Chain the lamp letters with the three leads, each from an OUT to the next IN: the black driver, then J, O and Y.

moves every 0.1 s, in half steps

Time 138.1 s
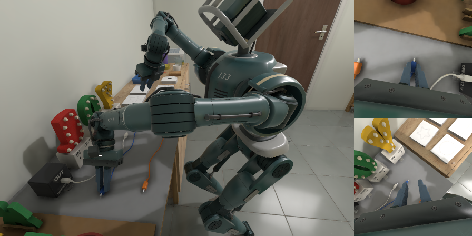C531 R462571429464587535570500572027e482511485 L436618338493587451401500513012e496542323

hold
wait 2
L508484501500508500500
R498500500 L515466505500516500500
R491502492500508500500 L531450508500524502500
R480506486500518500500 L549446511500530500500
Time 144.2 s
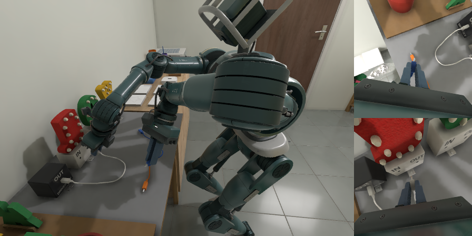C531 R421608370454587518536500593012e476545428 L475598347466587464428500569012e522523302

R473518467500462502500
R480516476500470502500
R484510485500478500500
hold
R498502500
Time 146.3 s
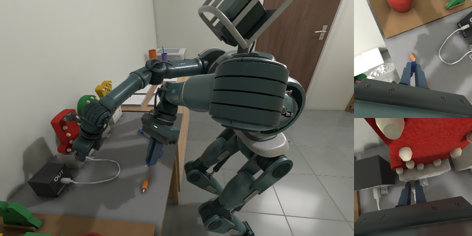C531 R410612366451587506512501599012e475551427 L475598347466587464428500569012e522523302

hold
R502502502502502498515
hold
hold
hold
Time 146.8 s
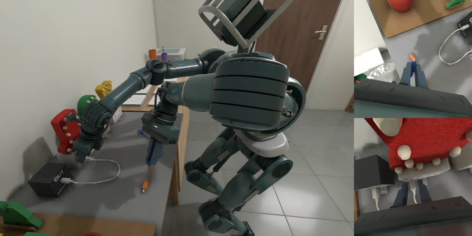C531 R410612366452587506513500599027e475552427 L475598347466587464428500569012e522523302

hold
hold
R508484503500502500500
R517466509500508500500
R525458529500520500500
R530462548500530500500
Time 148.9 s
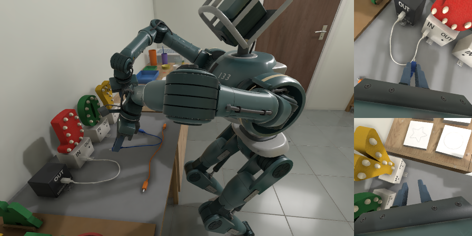C531 R436586441482587546594501535027e476518482 L438603371452587488477501597012e503531318

R515498543502520500500 L425524545502536500500
R509500520502510500500 L427526542502536502500
R503500507 L432526539500536502500
L446524527500530500500
L462516518502520500500
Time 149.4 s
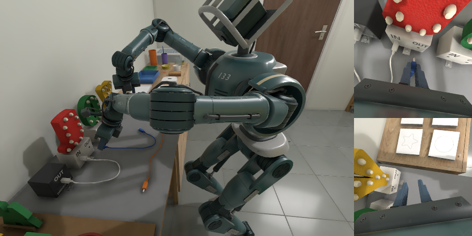C531 R438586447487587548597500525027e477518486 L420610381451587504509500600012e496541325

R500500500 L480508509502510500500
hold
L500500500
hold
hold
hold
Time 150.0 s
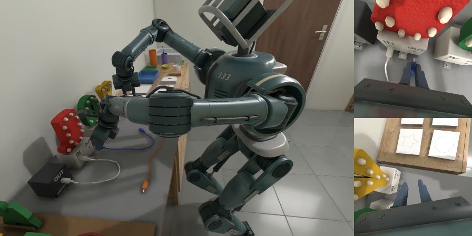C531 R438586447487587548597500526027e477518486 L417611382451587507513500599012e495543326

L490498498499500504500
L480498496501500506500
L476500498
L478500500
L479500504500500502500e491502519
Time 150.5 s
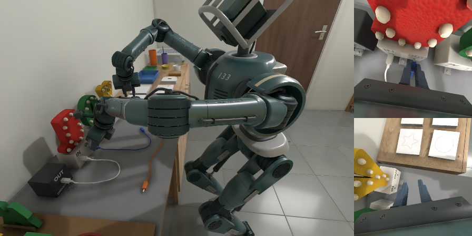C531 R438586447487587548597500526027e477518486 L413611382449585507513500599012e494544327

L475500504e493500519
L469500503
L469500503
L475500504
L477500502
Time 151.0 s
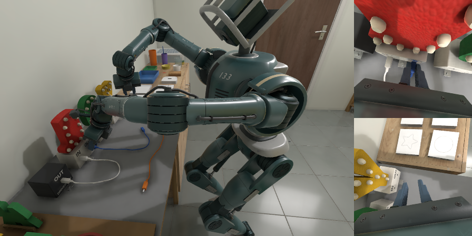C531 R439585447487586548597500526027e477518486 L411611382450587506513500599012e493545331

L490500500501500506500
L504500499501500504500
L506500499
hold
hold
hold
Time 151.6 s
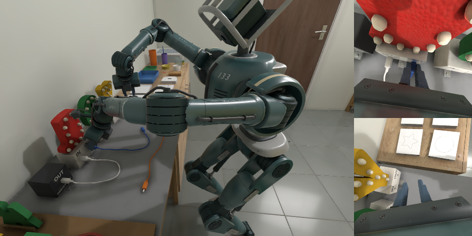C531 R438586447487587548597500526027e477518486 L411611382448585507513500599012e493544329

L506500501500500498515
hold
hold
hold
hold
hold
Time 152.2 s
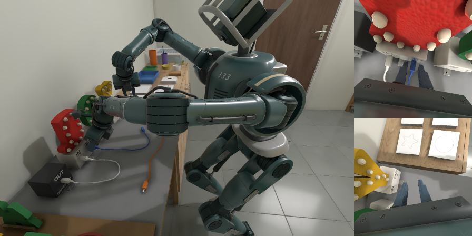C531 R438586447487587548597500526027e477518486 L412611382449586507513500599027e493544329

R506502489500498500500 L507482495500496500500
R515504474500494500500 L517462487500492500500
R523512461500490500500 L522450469500480500500
R527518454500488500500 L523450451500470500500e522458478
R527526452500486500500 L522450437500464500500e527456474
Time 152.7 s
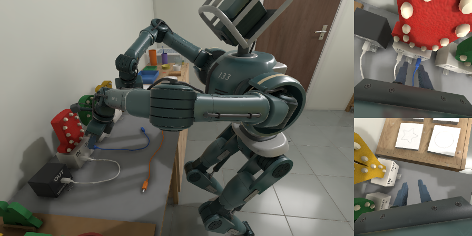C531 R443588440484586548595500532027e476518482 L416602376449586500500500600027e497538325

R527532452500488500500 L519452426498462498500e527462474
R524536456500488500500 L516456420498462498500e527470472
R522540457498488500500 L515460417500464498500e527476472
R522542459498488500500 L513464417500464498500e527480472
R521544461500490500500 L513468417500464498500e522484478
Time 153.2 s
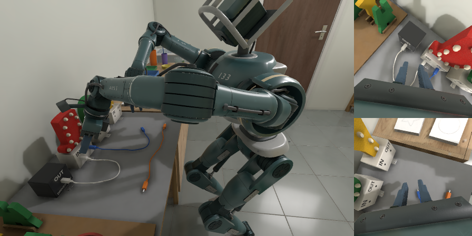C531 R449598428479587545591500542027e473521472 L420590355452586483466500594027e504530317

R521546465500490500500 L512476421500462498500
R520546467500490500500 L511482427500464500500
R515538474500490500500 L508488445498470500500
R509530481500494500500 L507494463498478500500
R504516491 L503500482
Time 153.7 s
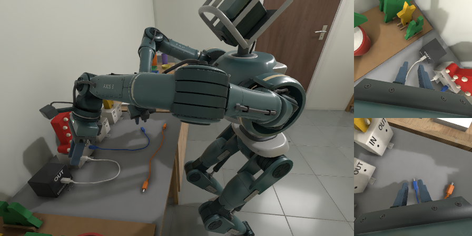C531 R454609420475586544587500549027e471526463 L423586338460587470441500581027e508528314

R501504496
hold
hold
R501518504 L500500500
R503536509
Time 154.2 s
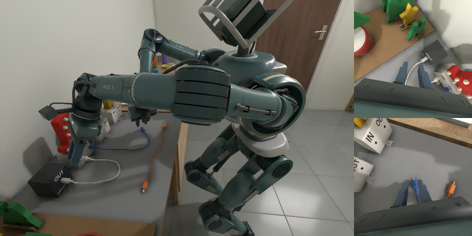C531 R454612420475586544587500550027e470527463 L423586337460586470440500580027e508528313

R501542506
R500536502e494516491
R500526500e497508491
R500516500
hold
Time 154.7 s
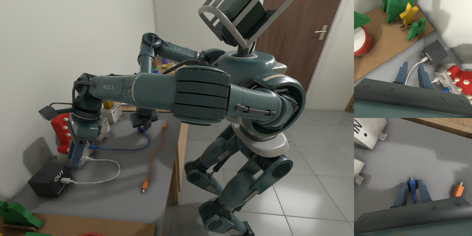C531 R454619421475587544587500549027e469531461 L423586337460586470440500580027e508528313

hold
R500500500500500500473
hold
hold
hold
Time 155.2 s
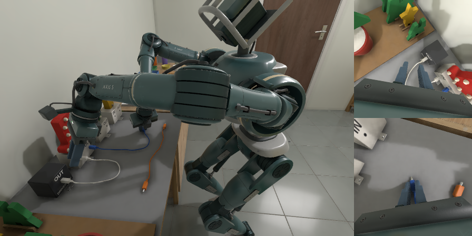C531 R454619421475587544587500549012e469531461 L423586337460586470440500580027e508528313

hold
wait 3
R494488497500494500500
R489472492500486500500
R480458486500476500500
R471452481500468500500
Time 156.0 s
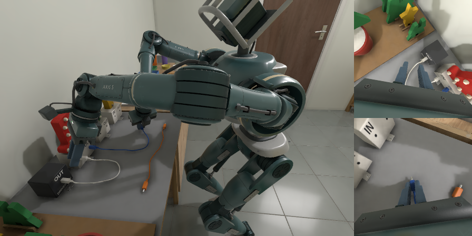C531 R452614419471587541582500558012e470528462 L423586337460586470440500580027e508528313

R464458475500464500500
R458466472500464500500
R455478469500464500500
R453486469500464502500
R451496469500464502500
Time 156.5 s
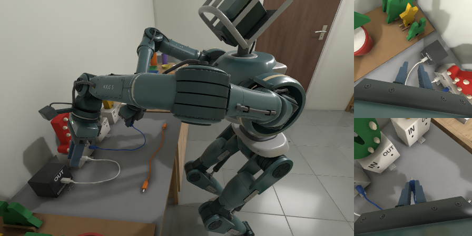C531 R441606412459587529558500581012e471526464 L423586337460586470440500580027e508528313

R449502468500464500500
R449510468500464500500
R448516470500464500500
R448520474500464500500
R449524481500464500500e491520503
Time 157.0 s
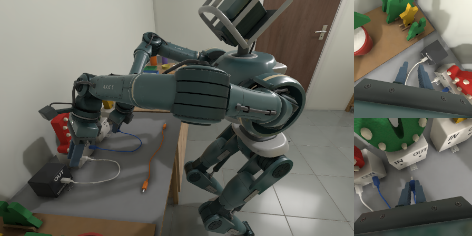C531 R427609404452587515529500596012e468531464 L423586337460586470440500580027e508528313

R458520486500472502500
R473514491500480502500
R487508496
hold
hold
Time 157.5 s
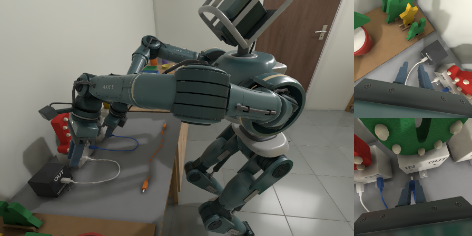C531 R421612402450586507513500599012e467534464 L423586337460586470440500580027e508528313

hold
hold
R491496506
R482494511
R478496508
R481500505
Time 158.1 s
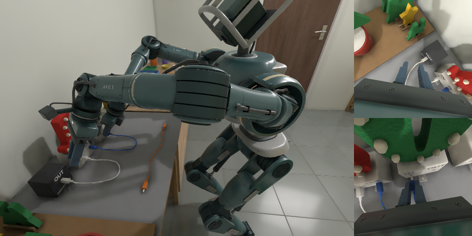C531 R417611403450586507514500599012e467534465 L423586338460586470440500580027e508528313

R479500502
R475500504
R471498503500498500500
R469500505
R475500506
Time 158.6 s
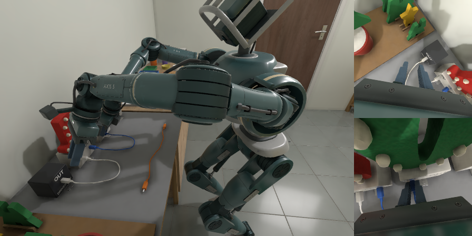C531 R414612403452588507512499599012e467536465 L423585338460586470440500580027e508528313

R479500504
R494500501499502504500
R506500499
R508500499
R508498499
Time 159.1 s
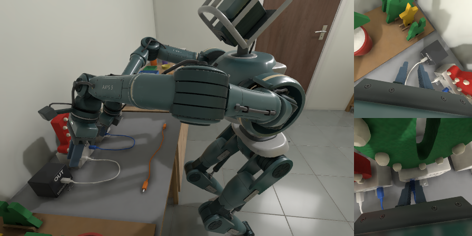C531 R414612403450587506513500599012e467535466 L423586337460586470440500580027e508528313

R508498499500500498500
hold
R508498499500500498515
hold
hold
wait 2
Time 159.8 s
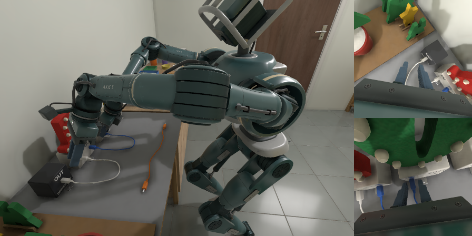C531 R415611403451587506513500599027e467535466 L423586337460586470440500580027e508528313

hold
R509484504500504500500 L512500500500494500500
R518468511500510500500 L526502501500486500500
R527460533498522500500 L542504503500480500500e511484498
R532466559500532500500 L550508503500476500500
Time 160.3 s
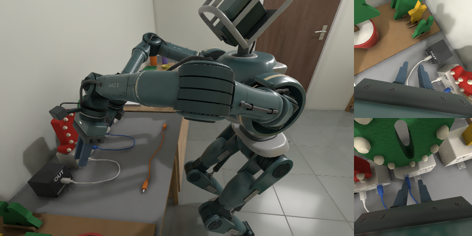C531 R419605408452587511524501597027e468531468 L429587338463586466432500573027e509526313

R534470579500538500500 L556512504500474500500
R534472592500538500500 L558516504500474498500
R535476600500538500500e523470563 L558520504500474498500
R534482606500538500500e526472568 L556522504500474500500
R533486610500538498500 L556526504500474500500
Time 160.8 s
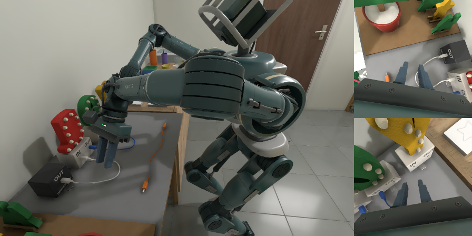C531 R428599434458587527556501583027e473523484 L444591339472587458416499555027e512525311

R533488612500536498500 L556528504498474500500
R531492611502536500500e525514586 L556532504498474498500e500498502
R531498611502536500500e525526588 L554532504500474498500e500498502
R531502611502536500500e528540590 L554534506500474500500
R531504609500536500500 L552536505500474500500
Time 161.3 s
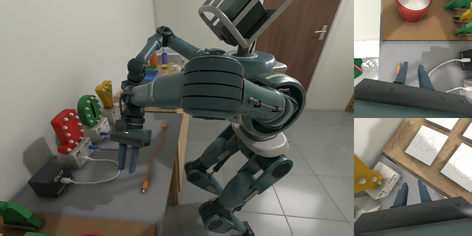C531 R437597464469587539580501561027e481527507 L459600340483586453406500533027e512525311

R530510605500538498500 L550538505500474500500
R527514596502538498500 L546536504500474500500
R523516573502532500500 L536530502500478498500
R517514550502522500500 L524522502500484498500
R510508524500512500500 L514512501
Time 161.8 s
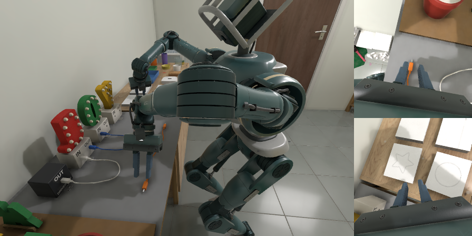C531 R443601483481587546593500537027e489534521 L469608341493587451401500515027e510528311

L506504501500498500500
L500500500
hold
L498504500
L498520500500498500500
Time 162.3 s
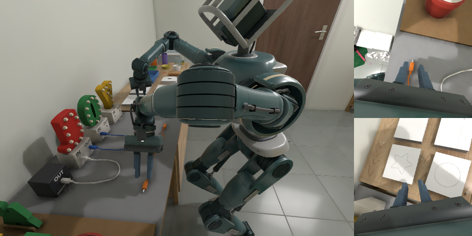C531 R443601484482587546593500536027e490534522 L469608341493587451401500514027e510528311

L498536500500496500500
L498540500e487514506
L500536500
L500526500
L500516500
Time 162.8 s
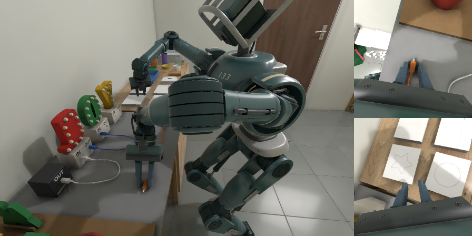C531 R443601484482587546593500536027e490534522 L469618341494587450401500513027e506532312

L500506500
L500502500
hold
L500500500500500500473
hold
hold
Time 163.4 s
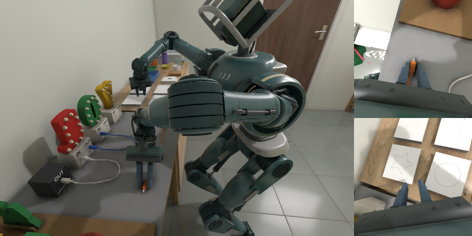C531 R443601484482587546593500536027e490534522 L469618341494587450401500513016e506533312

hold
hold
hold
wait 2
L495492505500508500500
L489482514500516500500
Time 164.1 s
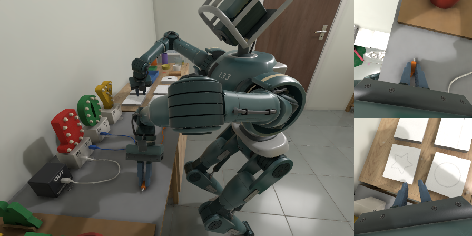C531 R443601484482587546593500536027e490534522 L468617342492587451401500516012e506532312

L483470529500526500500
L474466540500534500500
L468466551500538500500
L465470559500540500500e488482532
L464474567500540500500e485484536
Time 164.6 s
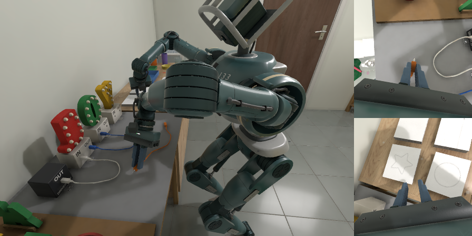C531 R443601484482587546593500536027e490534522 L461609354477586456412500547012e505528318

L463478571502538500500e483490538
L460484574502538500500e481496539
L458488578500540500500e478500543
L455492581500540500500e478504545
L455494583502538500500e477508547
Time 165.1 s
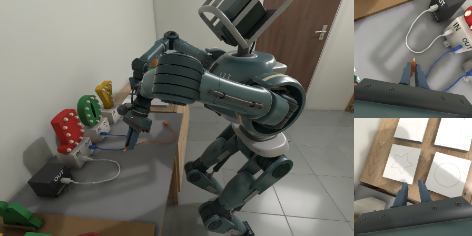C531 R443601484482587546593500536027e490534522 L449605375463587467434500575012e499527329

L455498583502538500500e477512547
L455500583500540502500e477514547
L455504583500540502500e480518545
L455506581502538500500e479522547
L453508579502538500500e482524542
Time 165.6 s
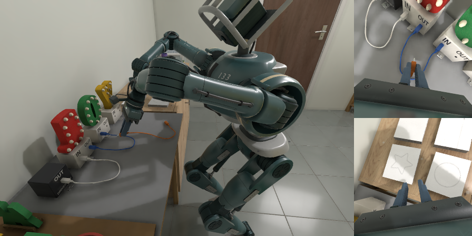C531 R443601484482587546593500536027e490535522 L437606397454587482464500593012e493531342

L454510577502540500500e483526540
L457514571500540500500e485530536
L458514566500540500500e488528534
L459516560502540500500
L460516552502538500500
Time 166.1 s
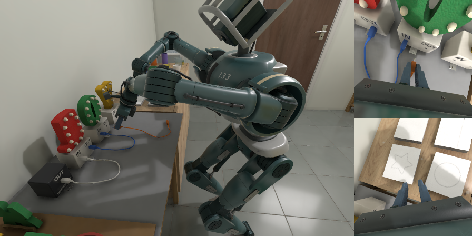C531 R443601484482587546593500536027e490534522 L426609415450587500500500600012e489539352

L469514537502530502500
L479510525500520502500
L490504510500510500500
hold
hold
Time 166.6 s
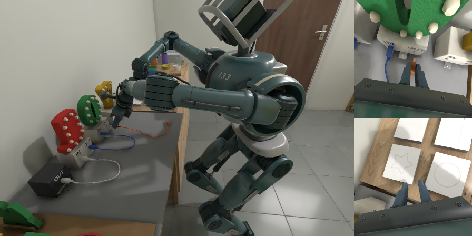C531 R443601484482587546593500536027e490534522 L422611419451587507513500599012e488544354

hold
L500500500
L496500499500500502500
L486498498501500504500
L480498496501500504500
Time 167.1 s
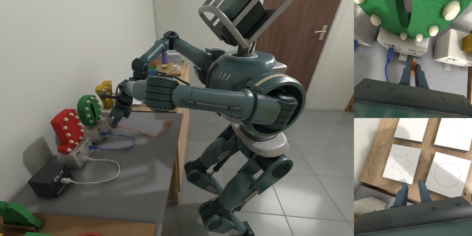C531 R443601484482587546593500536027e490534522 L420611419449586507513500599012e488544354

L478498498
L479500502
L477500504
L475500504
L467502504
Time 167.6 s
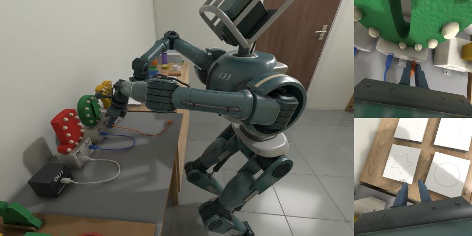C531 R443601483482587546593501536027e490534522 L416611419450586506513500599012e488547357

L467502504
hold
L479502502
L496502501
L506502499501502504500e502486488
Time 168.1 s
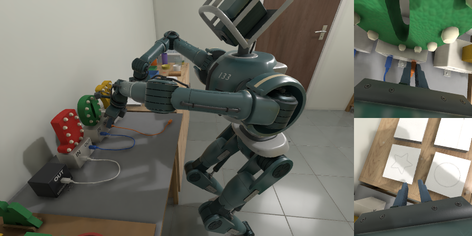C531 R443601484482587546593500536027e490534522 L416611419449586507513500599012e488547357

hold
L506500501
R500498500
hold
L506500501500500498515
hold
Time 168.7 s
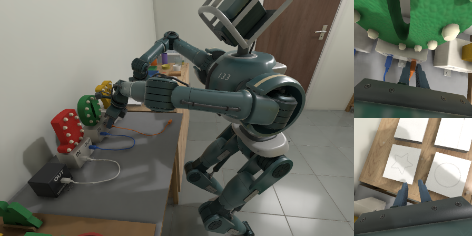C531 R443601484482587546593500536027e490535522 L416611420449586507514500599020e488546357

hold
hold
hold
hold
R515500482500508500500 L509482496
R533500463500516500500 L518464489
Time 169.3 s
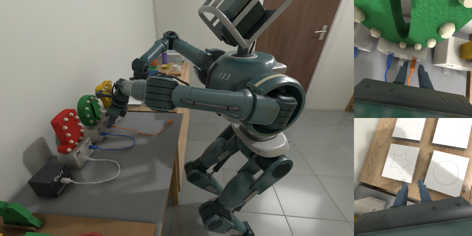C531 R445601481484587547595500532027e489534521 L418608419449586507514500599027e488545356

R551500442500526500500e469476456 L530450471
R564502428500532498500 L537450452500500500540
R571504421500534498500 L538450438500500500540
R571506421500534500500 L536454433500500498540
R569508421500534500500 L535458429498500498540e531462428
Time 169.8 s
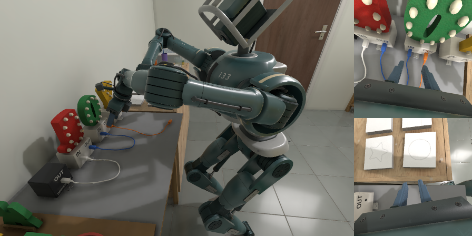C531 R462602462498586550600500504027e480529506 L427595405450586507514500599052e493534340

R569510421500534500500 L533462427498500500533e535466429
R569514421498536500500e471490426 L534466425e539474428
R569516423498536500500 L532470422500500498500e541482428
R566520425498536500500 L533474421e543486429
R561524430498536500500 L532480422e545492431
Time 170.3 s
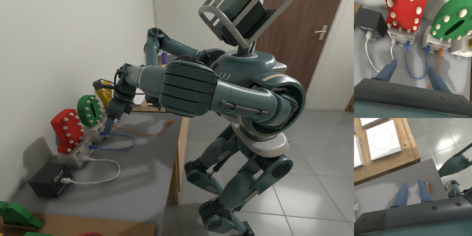C531 R481606442514587548596500472027e472527486 L436587384450586507514500599081e503528320

R546522445500530500500 L527486438
R531518463500522500500 L520494455
R516510480498512500500 L511498475
R505504493
hold
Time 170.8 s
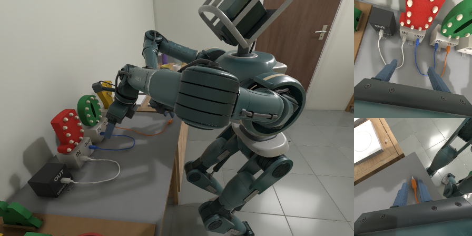C531 R487609435520587546591500459027e469529478 L439586376450586507514500599081e510528311

hold
R501518506
R503536509
R501542506
R500536502
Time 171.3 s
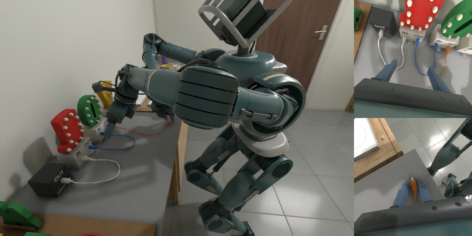C531 R487616436520587546591500459027e468533478 L439586376450586507514500599081e510528311

R500526500
R500516500
hold
hold
R500500500500500500473
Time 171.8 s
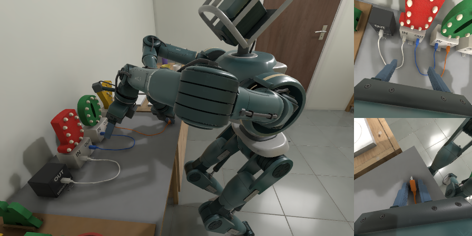C531 R487619436520587546591500459025e467535477 L439586376450586507514500599081e510528311

hold
hold
hold
hold
hold
R496494501500492500500
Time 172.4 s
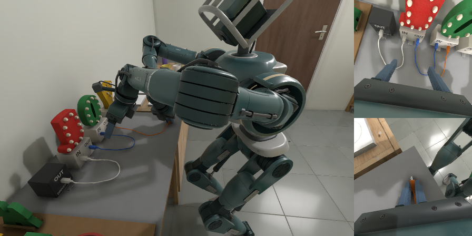C531 R487619436520587546592500460012e467535477 L439586376450586507514500599081e510528311

R489484502500484500500
R479474502500474500500
R473470503500466500500
R467470504500462500500
R464472506502462500500
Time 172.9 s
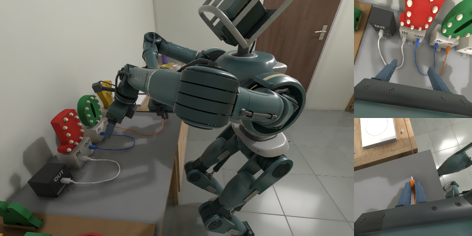C531 R480612437507587549599500487012e468531477 L439586376450586507514500599081e510528311

R461476503502462500500e508480501
R459478503500460500500
R457482504500460500500
R455486504500462500500
R453488502500462500500
